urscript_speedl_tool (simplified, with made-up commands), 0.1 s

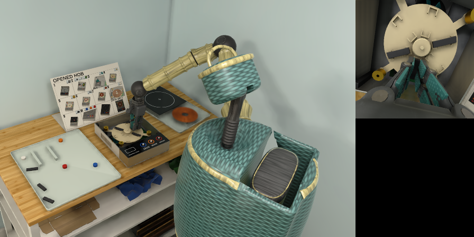R -118 1163 1580, -5 100 -3, -63 0 78, 13. Base. Camera 1233, 6 57 82, 100 -10 0

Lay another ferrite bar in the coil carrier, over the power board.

speedl(in_tool([0.012, 0.000, 0.004, -0.01, -0.18, 0.00]), a=5)
rq_move(235)
set_base([0.000, 0.000, 0.00])
